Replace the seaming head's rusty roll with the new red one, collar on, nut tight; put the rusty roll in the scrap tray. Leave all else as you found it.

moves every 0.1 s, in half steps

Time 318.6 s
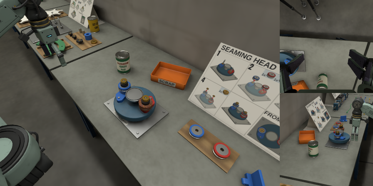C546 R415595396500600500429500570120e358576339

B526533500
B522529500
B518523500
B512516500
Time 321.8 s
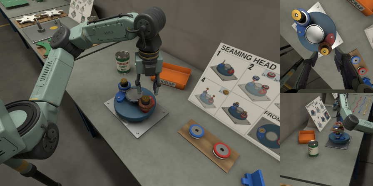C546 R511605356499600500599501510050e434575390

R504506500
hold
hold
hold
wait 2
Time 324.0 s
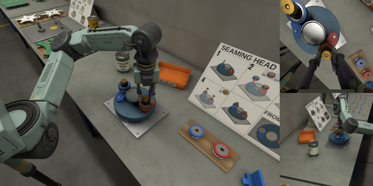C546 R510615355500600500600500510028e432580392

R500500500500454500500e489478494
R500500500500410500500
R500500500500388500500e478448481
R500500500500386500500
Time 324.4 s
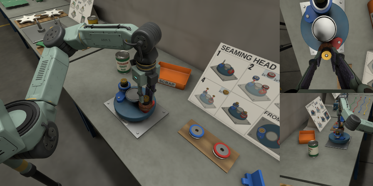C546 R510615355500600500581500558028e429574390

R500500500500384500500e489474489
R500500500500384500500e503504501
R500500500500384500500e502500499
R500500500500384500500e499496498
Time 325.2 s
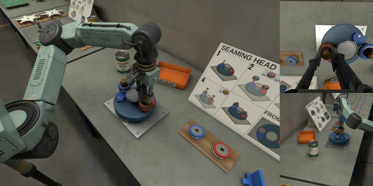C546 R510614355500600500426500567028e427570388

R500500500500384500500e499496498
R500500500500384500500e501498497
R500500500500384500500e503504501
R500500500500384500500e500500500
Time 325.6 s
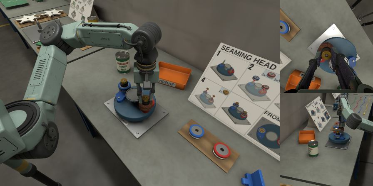C546 R510614355500600500401500489028e428571388

R500500500500384500500
R500500500500392500500e495484493
R500500500500430500500e501502502
R500500500500476500500
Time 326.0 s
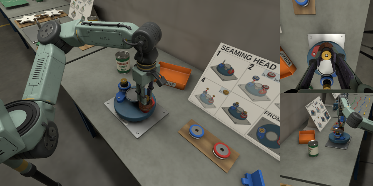C546 R510614355500600500425500434028e427569388

hold
hold
R500500500500500500514
R500500500500500500512
hold
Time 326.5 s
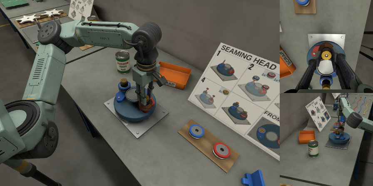C546 R510614355500600500425500433033e427569388

hold
R500500500500508500500
R500500500500546500500
R500500500500590500500
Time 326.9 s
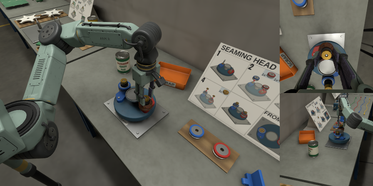C546 R510614355500600500417500444040e428571389

R500500500498612501500e522552519
R500500500500616500500e514530509
R500500500500616500500e508516505
R499500498500618500500e502500499
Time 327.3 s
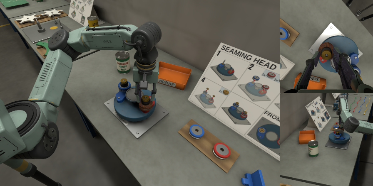C546 R510614355501600500401501513040e431579391

R500502500501618502500e503504501
R498502501502618499500e500500500
R500500500500618500500e500500500
R500500500500618500500e498500501
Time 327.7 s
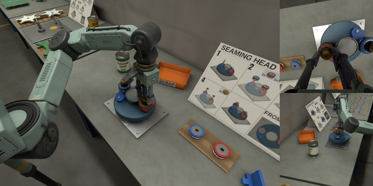C546 R510614355501600500445500584040e431579391

R500500500500618500500e500500500
R500500500500618500500e500498500
R500500500500618500500e499496498
R500500500500618500500e499496498
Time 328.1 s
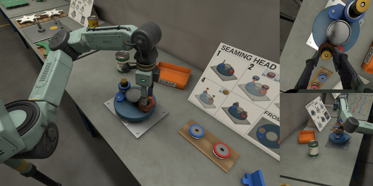C546 R510614355500600500527500596040e431579391

R500500500500616500500e503504501
R500500500500618500500e500498500
R500500500500618500500e503504501
R500500500500618500500e500500500
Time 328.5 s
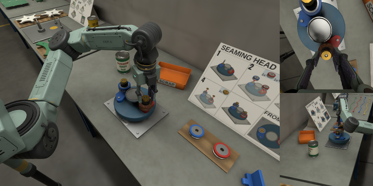C546 R510615355500600500591500542040e431579392

R500500500500616500500e500500500
R500500500500616500500e500500500
R500500500500618500500e497494499
R500500500500616500500e498500501
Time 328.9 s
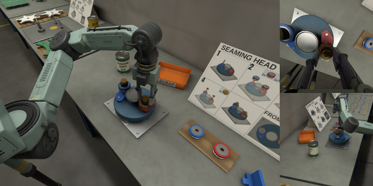C546 R510615355500600500586500449040e431579391

R500500500500616500500e498500501
R500502500500620500500e498502501
R500500500500620500500e501504502
R500500500500610500480e509522507
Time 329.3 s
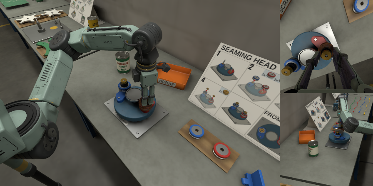C546 R510615355500600500518500402040e432579392

R500500500500570500500
R500502500500526500500
hold
hold
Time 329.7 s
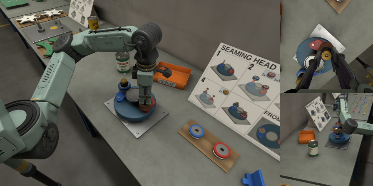C546 R510615355500600500487500401029e433582392

hold
hold
hold
R500500500500492500500
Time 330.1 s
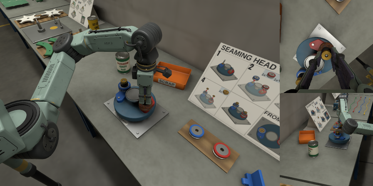C546 R510615355500600500487500401028e433582392

R500500500500452500490e489478494
R500500500500408500500e480458486
R500500500500386500500e476446482
R500500500500380500500
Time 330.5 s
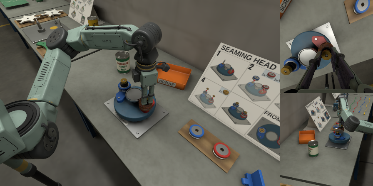C546 R510615355500600500531500405028e429575390

R500500500500382500500e487470488
R502500499500380500500e493486494
R502500499500382500500e499496498
R500500500500382500500e503506503
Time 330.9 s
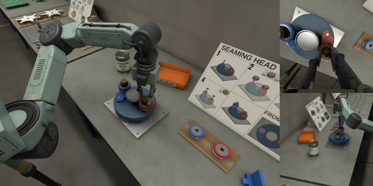C546 R510615355500600500593500462028e428570388

R500498500500382500500e499496498
R500498500500382500500e499496498
R501498502500380500500e503504501
R501498502500380500500e503504501
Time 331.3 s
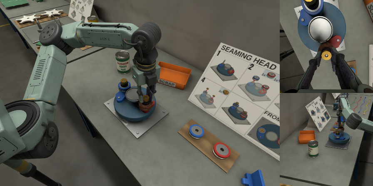C546 R510615355500600500584500554028e428571389

R501498502500380500500e502498499
R500498500500380500500e499496498
R500498500500382500500e501496497
R500498500500380500500e502500499
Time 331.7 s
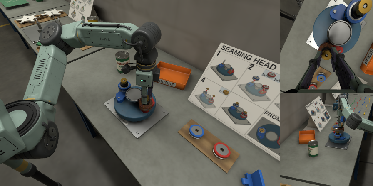C546 R510615355500600500524500597028e427570388

R500498500500380500500e503506503
R498498501500382500500e499496498
R498498501500380500500e501496497
R498498501500380500500e502500499
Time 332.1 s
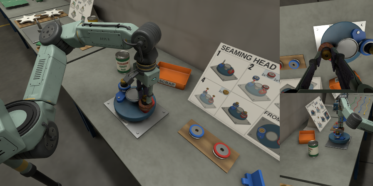C546 R510615355501600500433500574028e427570388

R500498500500380500500e502498499
R500498500500382500500e502500499
R500498500500382500500e500498500
R500498500500380500500e497492497
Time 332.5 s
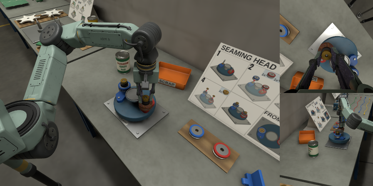C546 R510614355500600501400500496028e428570388

R500498500500384500500e495486493
R500498500500390500500e496490495
R500498500500428500500
R500498500500470500500
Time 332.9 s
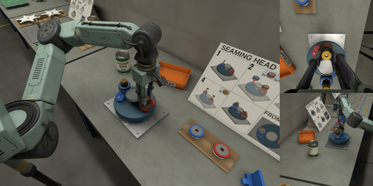C546 R510614355500600500427500431028e427568387

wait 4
R499498498
hold
hold
R499496498500500500515
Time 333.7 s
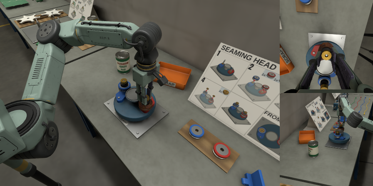C546 R510614355500600500429500429028e427568387

R499496498500500500512
hold
hold
hold
hold
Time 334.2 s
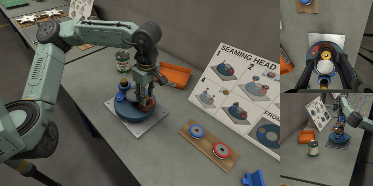C546 R510614355500600501429500430040e427568387

R500502500500526500500
R500502500500572500500
R502500499498606501500
R502500499498618501500e525554520
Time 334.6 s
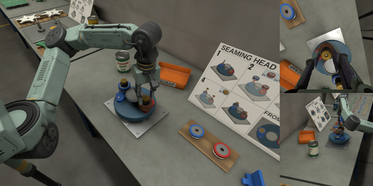C546 R510614355500600500406500467040e430575390

R500500500500618500500e510524509
R500500500502618499500e506514504
R498500501500618500500e500502500
R500502500500620500500e500500500
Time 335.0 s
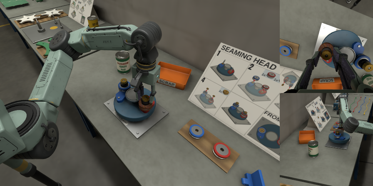C546 R510614355500600500419500559040e431579391

R500500500500618500500e500500500
R500500500500618500500e502500499
R500500500500616500500e499496498
R500500500500618500500e499494498
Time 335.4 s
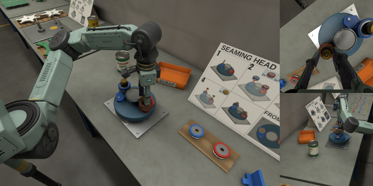C546 R510614355500600500492500600040e431579391

R500500500500618500500e500500500
R500500500500620500500e503506501
R500500500500616500500e500500500
R500500500500620500500e499494498
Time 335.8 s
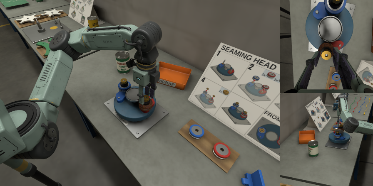C546 R510614355500600500571500571040e431579391

R500500500500618500500e499494498
R500500500500620500500e497496499
R500500500500620500500e503504501
R500500500500618500500e498500501
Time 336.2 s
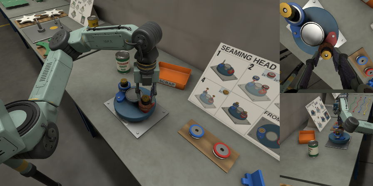C546 R510614355500600500600500503040e431578391

R500500500500620500500e503504501
R500498500500616500500e501504502
R500500500499618498500e497496499
R500500500500618500500e498500501
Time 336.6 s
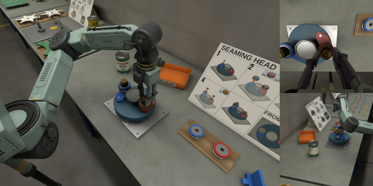C546 R510614355500600500559500419040e431578391

R500500500500618500500e500500500
R500500500500622500500e508514503
R500500500500592500480
R500500500500546500500
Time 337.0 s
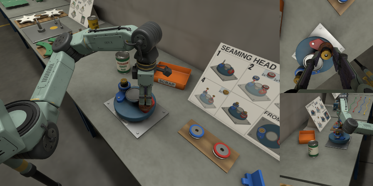C546 R510614355500600500489500401037e433581392

hold
R500500500
hold
hold
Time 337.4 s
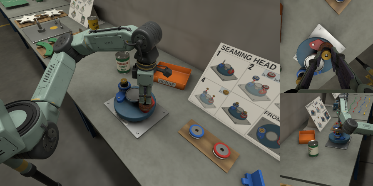C546 R510614355500600500487500401028e433582392

hold
hold
R500500500500474500500e492486497
R500500500500428500500e483464489
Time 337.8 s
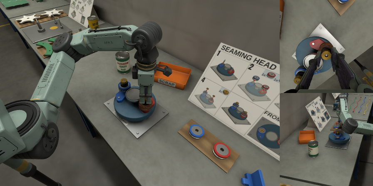C546 R510614355500600500501500400028e433581392

R499500498500394500500e476450483
R499500498500384500500e476448482
R499500498500380500500
R499500498500380500500e487474490
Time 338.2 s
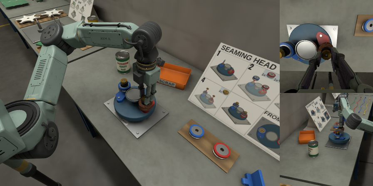C546 R510614355500600500575500434028e428571389

R500500500500380500500e497498499
R499500498500382500500e501504502
R499500498500382500500e500500500
R499500498500382500500e500500500
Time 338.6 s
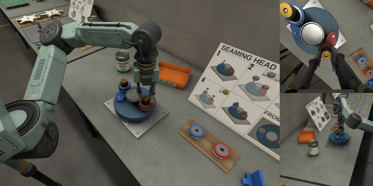C546 R510614355500600500600500503028e428570388

R500500500500380500500e499496498
R500500500500380500500e500498500
R502500499500380500500e503506503
R502500499500382500500e499498498
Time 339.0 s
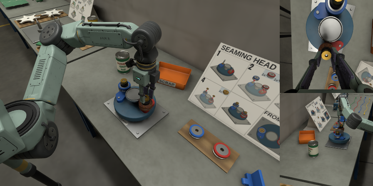C546 R510614355500600500553500585028e428570388

R500500500500380500500e499496498
R500500500500382500500e501502502
R500500500500380500500e503502501
R500500500500382500500e502500499
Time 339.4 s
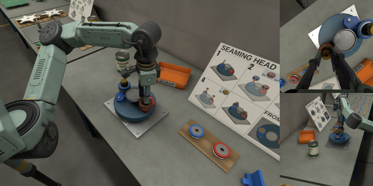C546 R510614355500600500481500598028e428570388

R500500500500380500500e503508503
R500500500500382500500e499496498
R500500500500380500500e501496497
R500500500500380500500e502500499
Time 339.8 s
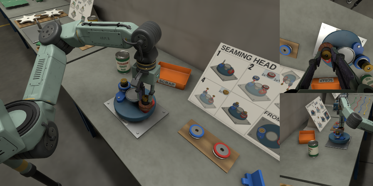C546 R510614355500600500408500539028e428570388

R500500500500380500500e502502499
R500500500500380500500e502500499
R500500500500380500500
R500500500500382500500e495484493
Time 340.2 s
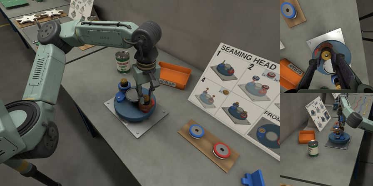C546 R510614355500600500411500455028e427569387

R500500500500408500500
R500500500500452500500e499498498
hold
hold
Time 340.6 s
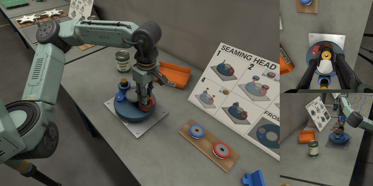C546 R510614355500600500429500429028e427568387

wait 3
R500502500
hold
hold
R500502500500500500515
R500502500500500500512
hold
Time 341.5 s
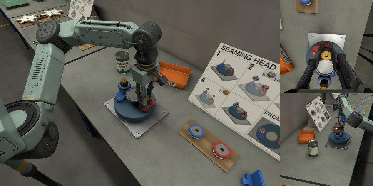C546 R510614355500600500429500430037e427568387

hold
hold
hold
R500500500500526500500
R500500500500572500500
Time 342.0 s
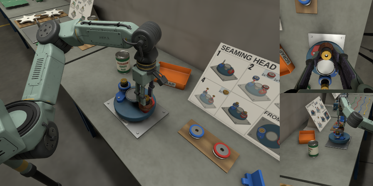C546 R510614355500600500424500435040e427569387

R500500500500606500500e521550522
R500500500500616500500
R499500498500618500500e517532511
R502502499501618502500e508512503
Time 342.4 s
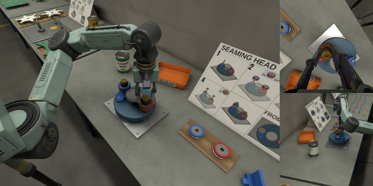C546 R510614355501600500401501510040e431579391

R500500500501616502500e501494497
R500500500500618500500e500498500
R500500500500618500500e499504503
R500500500500618500500e500500500
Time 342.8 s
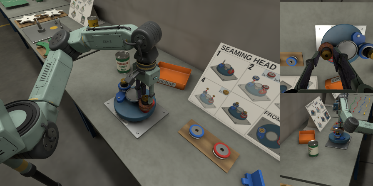C546 R510614355500600500442500582040e431579391

R500500500500618500500e503504501
R500500500500618500500e498500501
R500500500500618500500e497492497
R500500500500620500500e499496498
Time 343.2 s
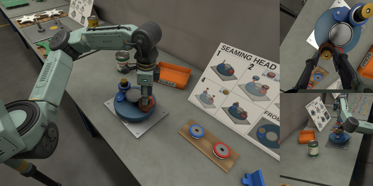C546 R510614355500600500525500597040e431578391

R500500500500616500500e500500500
R500500500500618500500e505508502
R500500500500618500500e500500500
R500500500500618500500e500500500
